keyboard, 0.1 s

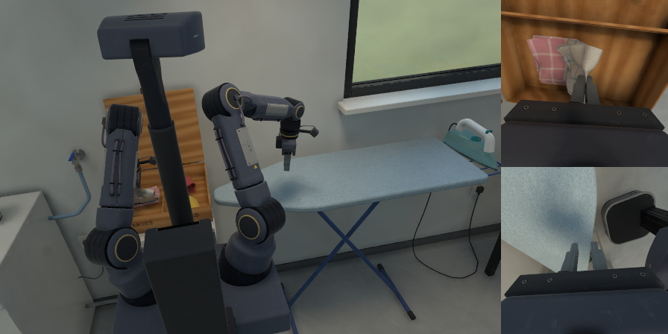R 85 704 1119, -9 100 -1, -6 -2 -100, 22. L -502 811 1150, -3 99 14, 19 14 -97, 3. Base. Camera 1745, -4 53 85, 100 7 0

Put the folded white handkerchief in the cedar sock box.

L> d1 f4 s4
